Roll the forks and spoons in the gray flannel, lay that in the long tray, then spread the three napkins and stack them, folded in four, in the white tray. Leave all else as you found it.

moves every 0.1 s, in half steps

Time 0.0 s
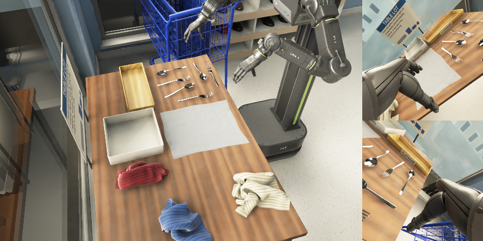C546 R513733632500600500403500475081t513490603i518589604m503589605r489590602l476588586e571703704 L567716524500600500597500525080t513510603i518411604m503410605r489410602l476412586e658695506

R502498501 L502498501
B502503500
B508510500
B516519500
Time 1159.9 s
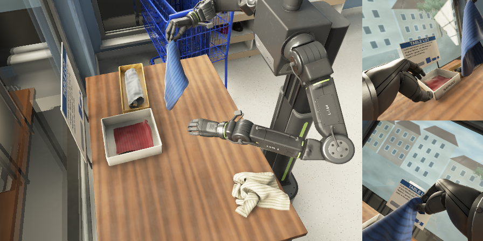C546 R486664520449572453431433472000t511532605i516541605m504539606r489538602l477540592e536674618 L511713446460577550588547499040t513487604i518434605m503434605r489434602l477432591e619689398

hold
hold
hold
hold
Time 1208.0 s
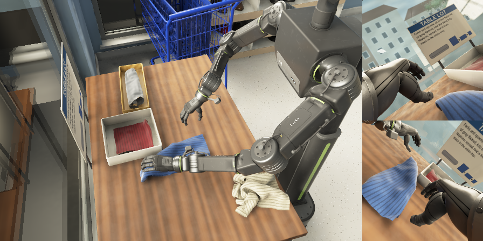C546 R507746483501599489408497462056t513505604i518574605m503573605r489574602l477573592e557699568 L463744422433573516574567506042t513488604i518433605m503433605r489433602l476432592e566687391

L517470490
L513476491
L510482494
hold
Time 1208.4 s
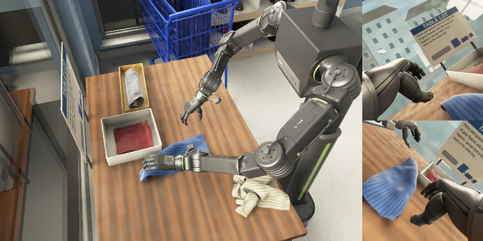C546 R507746483501599489408497462056t513505604i518574605m503573605r489574602l477573592e557699568 L465740421433573516574567506042t513488604i518433605m503433605r489433602l476432592e568684386

hold
hold
hold
Rt500507500i500495500m500495500r500495500l499498499 L510498503501500498500
L517498505500500494500
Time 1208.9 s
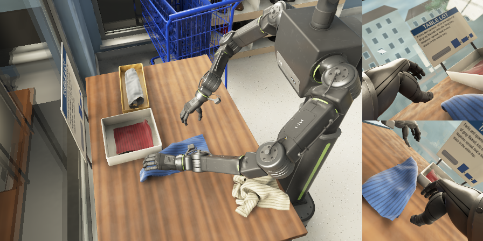C546 R507746483501599489408497462054t513506604i518573605m503573605r489573602l477573592e557699568 L465740421433573516574567506042t513488604i518433605m503433605r489433602l476432592e568684385

R504500499i500495500m500495500r500495500 L531496508499502489500
R507500498t500503500i500499500m500500501r500497500l500498500 L544494512500502484500e508472469
R509502496t500508500i500496500m500498500 L558494514499504479500e510462461
Rt500502500i500498500m500499500 L568492516499504475500
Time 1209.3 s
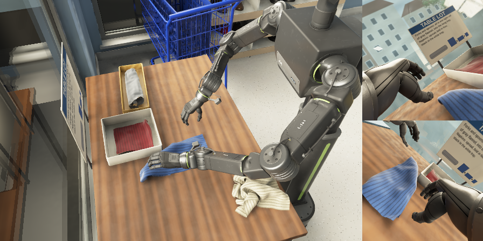C546 R507746483501599489408497462043t513513604i518568605m503569605r489567602l477569592e557699567 L471739422439578516579561505042t513488604i518433605m503433605r489433602l476432592e570680381

R507502496t500508499i500495499m500496499 L576494518499504473500
R507502496t500497500i500501500m500499500 L578494519500504471500
R509502496i500501500 L578496519500504471500
R509502498 L576496518500504471500e503452474
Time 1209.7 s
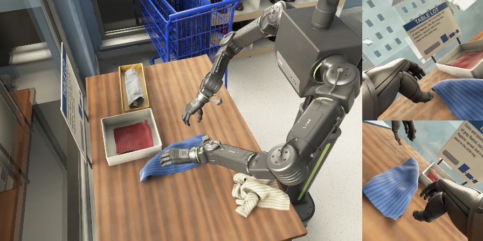C546 R508747482501599489408497462039t513515604i518566605m503566605r489567602l477569592e557700567 L484739425452586517588548503042t513488604i518433605m503433605r489433602l476432592e573673374

R507502498 L573498520500504471500
R507502498 L569502521499504473500
R507504496 L565508522499502475500
R507504496498500499500 L560514522497502479500
